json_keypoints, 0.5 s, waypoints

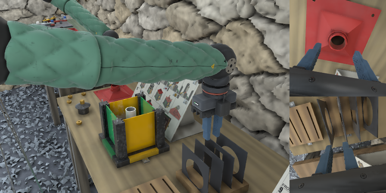R 693 -729 233, 0 0 -100, 100 -2 0, 22. L 726 122 113, 0 0 -100, 100 -1 0, 68. Camera 250 -1220 660, 40 81 -43, 89 -46 -4
{"right": {"points": [693.2, -729.3, 352.7, 671.8, -728.9, 232.7, 713.9, -729.8, 232.6]}, "left": {"points": [725.6, 121.4, 233.2, 769.8, 121.3, 113.3, 682.2, 122.1, 113.1]}}

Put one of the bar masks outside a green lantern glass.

{"right": {"points": [715.1, -697.0, 276.7, 693.5, -696.6, 156.8, 735.7, -697.2, 156.6]}, "left": {"points": [726.1, 121.3, 232.8, 770.3, 121.2, 112.9, 682.7, 122.0, 112.7]}}
